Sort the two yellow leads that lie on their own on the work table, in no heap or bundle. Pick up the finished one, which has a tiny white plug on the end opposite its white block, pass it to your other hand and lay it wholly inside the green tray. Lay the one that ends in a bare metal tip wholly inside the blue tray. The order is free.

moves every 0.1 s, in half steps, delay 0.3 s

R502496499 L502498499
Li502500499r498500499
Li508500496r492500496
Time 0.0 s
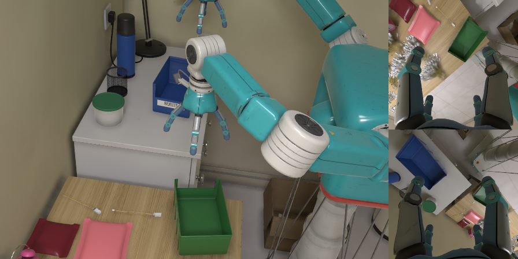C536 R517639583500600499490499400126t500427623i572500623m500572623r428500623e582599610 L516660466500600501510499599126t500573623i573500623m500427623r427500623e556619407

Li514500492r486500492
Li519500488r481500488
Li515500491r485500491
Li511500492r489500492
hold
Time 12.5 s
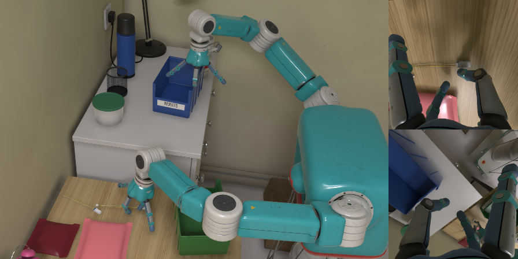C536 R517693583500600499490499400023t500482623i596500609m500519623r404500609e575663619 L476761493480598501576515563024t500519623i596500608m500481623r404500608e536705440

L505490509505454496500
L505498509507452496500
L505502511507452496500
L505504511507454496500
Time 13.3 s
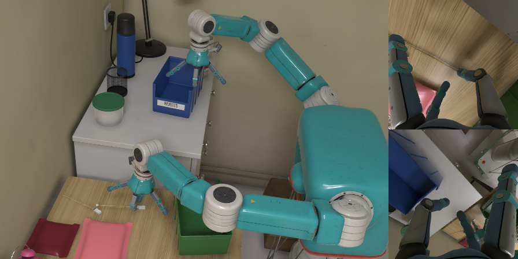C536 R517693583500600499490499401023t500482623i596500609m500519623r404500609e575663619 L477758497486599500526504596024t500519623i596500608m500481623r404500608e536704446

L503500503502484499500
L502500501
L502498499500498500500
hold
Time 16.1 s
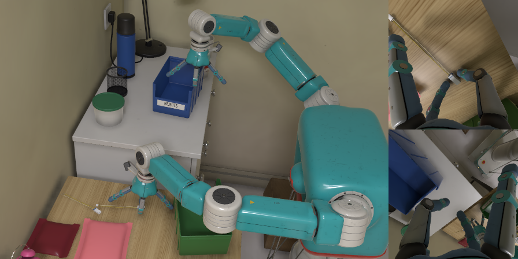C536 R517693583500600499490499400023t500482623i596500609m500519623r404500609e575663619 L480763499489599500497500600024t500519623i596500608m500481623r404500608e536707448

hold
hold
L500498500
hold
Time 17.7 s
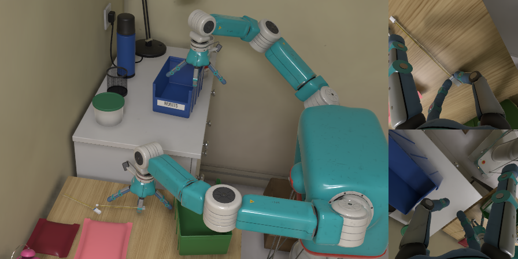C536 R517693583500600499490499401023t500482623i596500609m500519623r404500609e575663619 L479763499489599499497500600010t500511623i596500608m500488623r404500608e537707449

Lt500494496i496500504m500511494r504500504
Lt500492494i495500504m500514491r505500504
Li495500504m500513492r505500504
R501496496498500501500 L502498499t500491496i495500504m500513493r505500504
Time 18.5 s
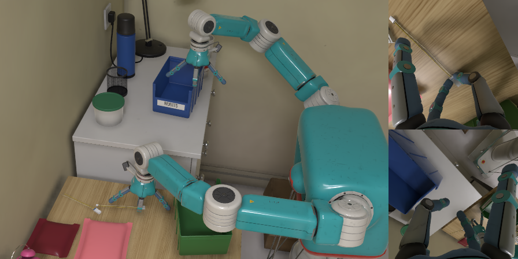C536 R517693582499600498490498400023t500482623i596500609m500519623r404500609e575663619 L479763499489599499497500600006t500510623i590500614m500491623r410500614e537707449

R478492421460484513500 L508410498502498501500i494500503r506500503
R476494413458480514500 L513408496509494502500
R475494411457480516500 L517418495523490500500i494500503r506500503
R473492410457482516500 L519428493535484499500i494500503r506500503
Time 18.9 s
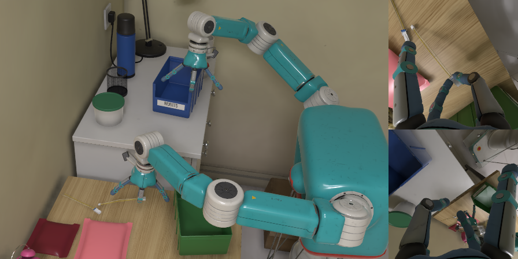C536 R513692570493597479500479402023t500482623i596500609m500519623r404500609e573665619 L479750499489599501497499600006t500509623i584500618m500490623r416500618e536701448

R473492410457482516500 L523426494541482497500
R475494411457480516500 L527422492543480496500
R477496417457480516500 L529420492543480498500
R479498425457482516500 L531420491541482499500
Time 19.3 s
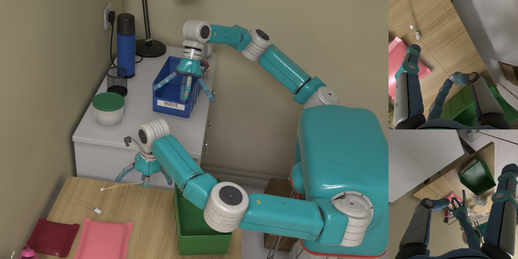C536 R506691550487584448518450415023t500482623i596500609m500519623r404500609e569671617 L483733498488597519488480597006t500509623i577500621m500490623r423500621e537694438

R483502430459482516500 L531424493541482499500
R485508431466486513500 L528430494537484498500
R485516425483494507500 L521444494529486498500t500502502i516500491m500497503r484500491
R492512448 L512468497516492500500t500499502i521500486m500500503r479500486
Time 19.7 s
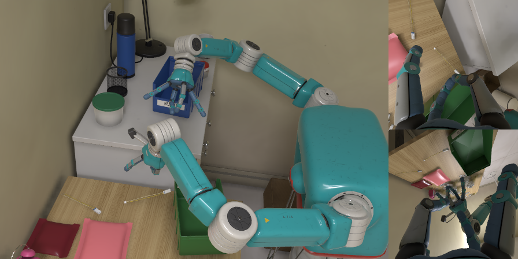C536 R500690531487561422537430439023t500482623i596500609m500519623r404500609e562681613 L489715497485587547474451583000t500505621i575500622m500496620r425500622e540693421

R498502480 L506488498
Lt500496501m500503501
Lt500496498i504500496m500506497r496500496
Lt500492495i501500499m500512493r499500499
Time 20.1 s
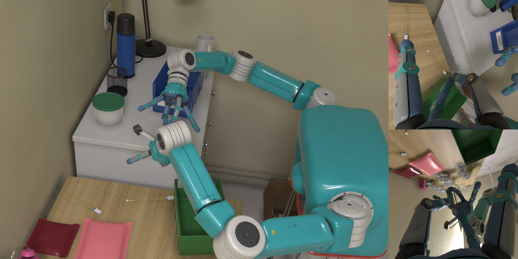C536 R497693518488552415543426449023t500482623i596500609m500519623r404500609e557688607 L492706496481578560467437570000t500506623i591500613m500494623r409500613e543693412

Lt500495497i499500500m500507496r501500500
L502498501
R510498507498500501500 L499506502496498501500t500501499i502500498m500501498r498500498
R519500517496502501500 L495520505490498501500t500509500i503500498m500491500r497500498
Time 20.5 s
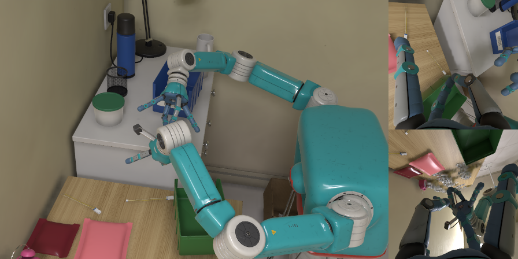C536 R497693519488552415543426449023t500482623i596500609m500519623r404500609e557688606 L493706496481578560467437571000t500505623i592500613m500496623r408500613e543693412

R532502533494504502500 L489538513484496500500t500514500m500486500
R544502546490504503500 L482558517476494503500i504500497r496500497
R556504559488506503500 L477574521469492502500i503500497r497500497
R564506567487506504500 L475584523466492503500t500502500i503500497r497500497
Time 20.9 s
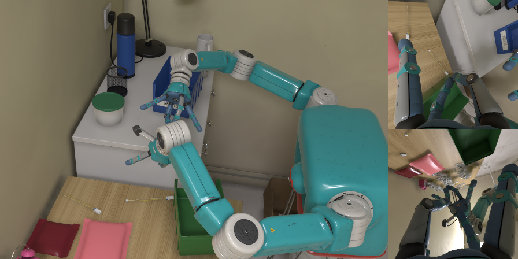C536 R500693521487550414543425450023t500482623i596500609m500519623r404500609e558689610 L491709497480581556466441573004t500509623i589500614m500492623r411500614e542693413

R567506569487506506500 L473588524464490504500i503500497r497500497
R561506564489506505500 L473586524464490504500i507500494r493500494
R549504551490504503500 L479576520466492503500
R540502539492502502500 L483568515469492502500i506500495r494500495
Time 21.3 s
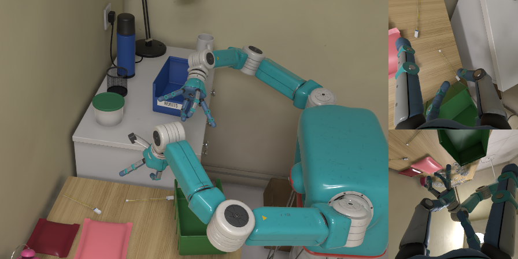C536 R512695534481542411543422454023t500482623i596500609m500519623r404500609e569693628 L486727501476591534463459583024t500519623i591500613m500482623r409500613e539694423

R528500525494502502500 L488562510482494503500i502500498r498500498
R516500514 L493554506
R507498504 L497544503500500500500
L501534502
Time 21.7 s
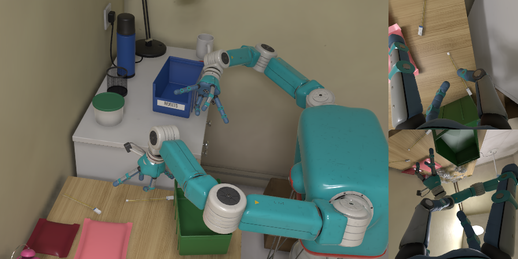C536 R521696544477536409543421458023t500482623i596500609m500519623r404500609e583696641 L481743505473596512458477588024t500519623i597500608m500481623r403500608e536697439

L502520501
L502510499
hold
L502498499
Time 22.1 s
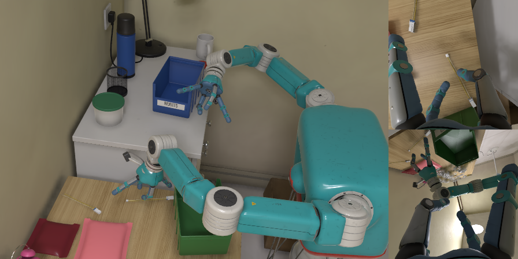C536 R523696546477535409543420458023t500482623i596500609m500519623r404500609e585697643 L480754506473596509457480588024t500519623i596500608m500481623r404500608e536702442

hold
hold
hold
L503498495
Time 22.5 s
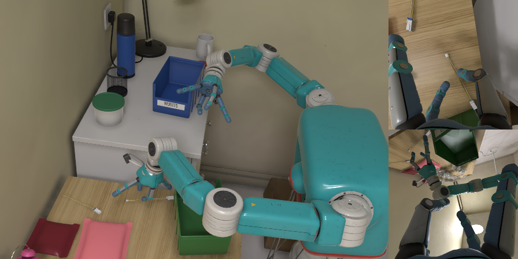C536 R523696546477535409543420458023t500482623i596500609m500519623r404500609e585697643 L480756506473596509457479588024t500519623i597500608m500481623r403500608e536703442

L502502491
L501502489
L504502491
L504502491
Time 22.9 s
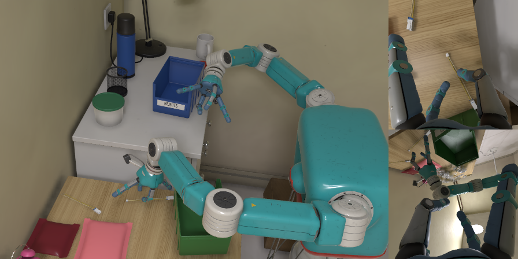C536 R523696546477535409543420458023t500482623i596500609m500519623r404500609e585697643 L480756505473596509457479588024t500519623i597500608m500481623r403500608e536703441

L504502491
L504502491
L504502491
L504502491
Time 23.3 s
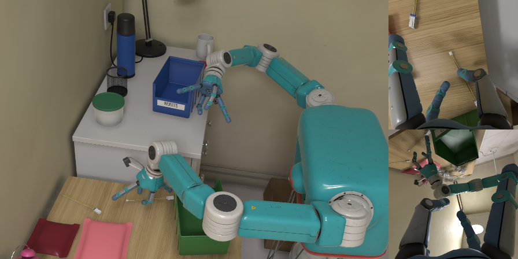C536 R523696546477535409543420458023t500482623i596500609m500519623r404500609e585697643 L480757503473596509457479588024t500519623i597500608m500481623r403500608e536704439

L502502493
L501504496
L501506498
L502506499
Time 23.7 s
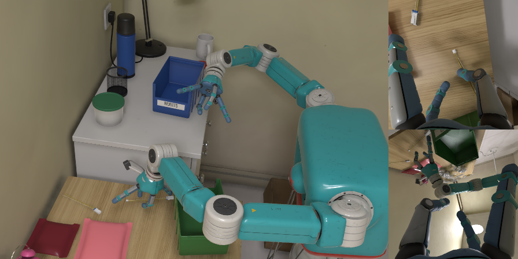C536 R523696546477535409543420458023t500482623i596500609m500519623r404500609e585697643 L481758501473596509457479588024t500519623i597500608m500481623r403500608e536704437

L502504499
L502506499
L502506499
L502506499
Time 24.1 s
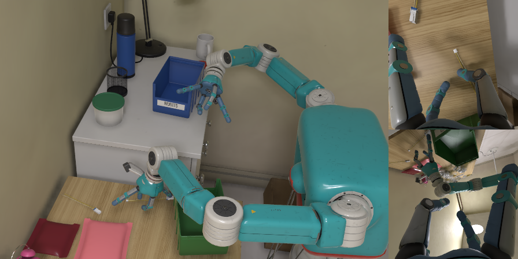C536 R523696546477535409543420458023t500482623i596500609m500519623r404500609e585697643 L481760501473596509457479588024t500519623i597500608m500481623r403500608e536705436

L502496499r502500502
hold
Lr503500503
hold
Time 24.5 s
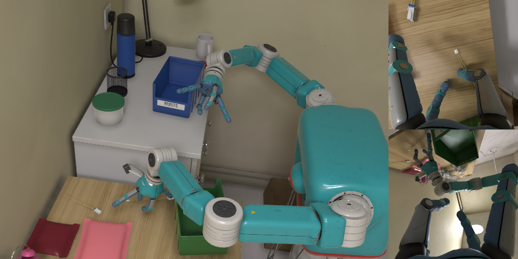C536 R523696546477535409543420458023t500482623i596500609m500519623r404500609e585697643 L481761501473596510457479588024t500519623i597500608m500481623r401500606e536706436

hold
Lr503500502
hold
L500500500
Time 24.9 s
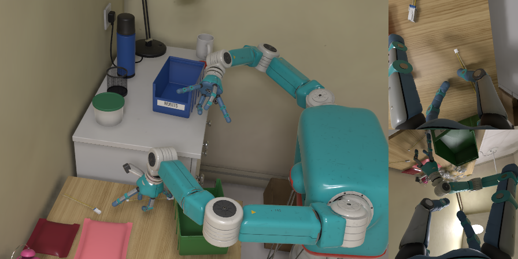C536 R523696546477535409543420458023t500482623i596500609m500519623r404500609e585697643 L481761501473596509457479588024t500519623i597500608m500481623r403500608e536706436

L500502500r502500502
Lr501500501
hold
L499500502r502500502
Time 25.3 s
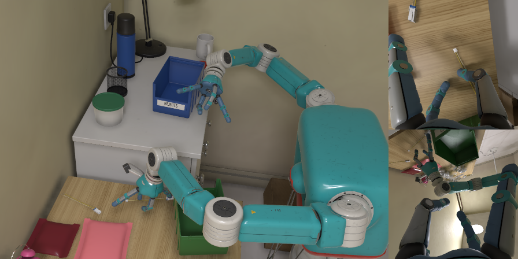C536 R523696546477535409543420458023t500482623i596500609m500519623r404500609e585697643 L481761501473596509457479588024t500519623i597500608m500481623r404500608e536706436

L493500504r503500503
L487500504
L479500506
L473500508
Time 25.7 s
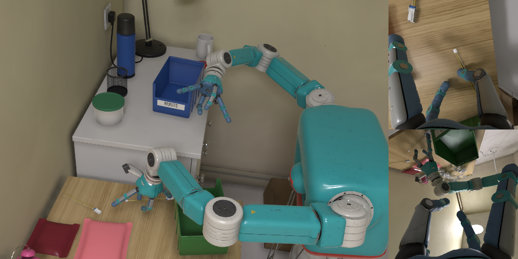C536 R523696546477535409543420458023t500482623i596500609m500519623r404500609e585697643 L480761501473596510457479588024t500519623i597500608m500481623r403500608e536706437

L469498509r504500503
L469498507
L474498505r505500504
L483498505
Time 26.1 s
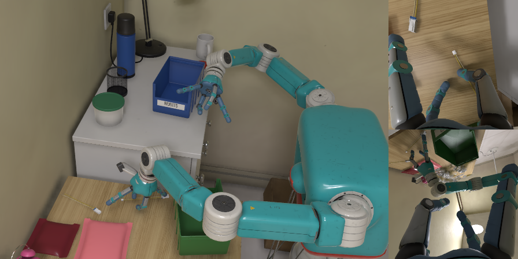C536 R523696546477535409543420458023t500482623i596500609m500519623r404500609e585697643 L475761502474596510457479588024t500519623i597500608m500481623r402500607e536707441

L490500503
L496500501r505500504
Lr505500505
hold
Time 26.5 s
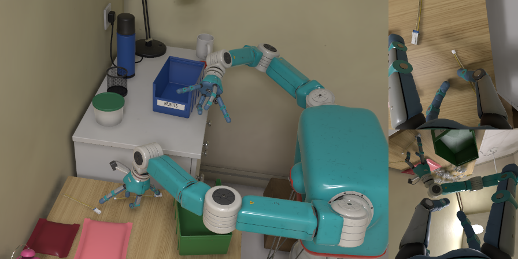C536 R523696546477535409543420458023t500482623i596500609m500519623r404500609e585697643 L470761503474596510457479588024t500519623i597500608m500481623r403500608e536707448

hold
L502486501498504499500r504500503
L507478504495508495500r503500503
L526478520490514493500r501500500
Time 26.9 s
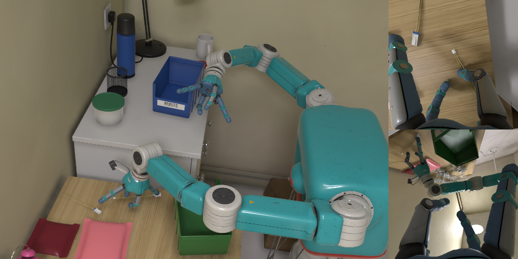C536 R523696546477535409543420458023t500482623i596500609m500519623r404500609e585697643 L470761503473596510457479588024t500519623i597500608m500481623r404500608e536707448

L547484535486518487500r497500498
L562494543487520485500r495500495
L564502544488518487500
L556504538490516488500r497500497
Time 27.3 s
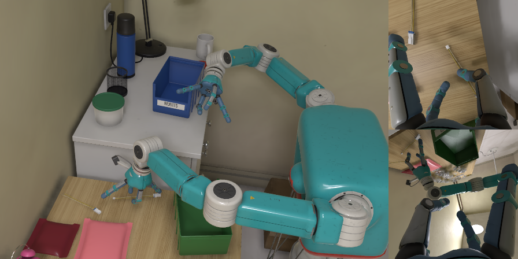C536 R523696546477535409543420458023t500482623i596500609m500519623r404500609e585697643 L474758506479598506464486592024t500519623i597500608m500481623r409500613e537705451

L546504533493512490500
L531502521494508493500
L520500511497504497500
L510498506499502498500
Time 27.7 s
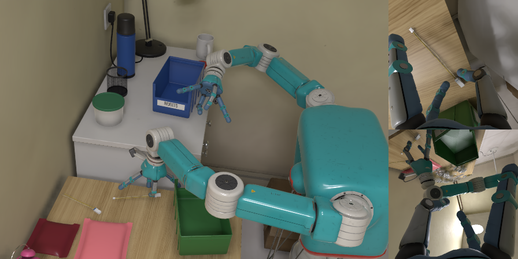C536 R523696546477535409543420458023t500482623i596500609m500519623r404500609e585697643 L487759514489599500475497597024t500519623i597500608m500481623r404500609e538704458

hold
hold
hold
L501498498
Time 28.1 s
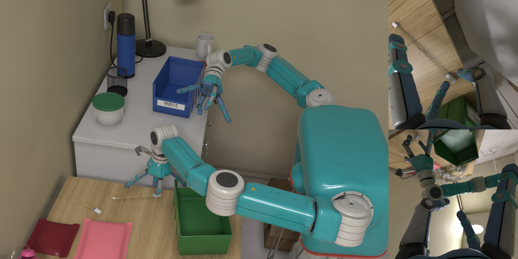C536 R523696546477535409543420458023t500482623i596500609m500519623r404500609e585697643 L490759517492600498478500598024t500519623i597500608m500481623r404500608e538704460

L501500496
L502504491
L502504491499500498500
L502504491
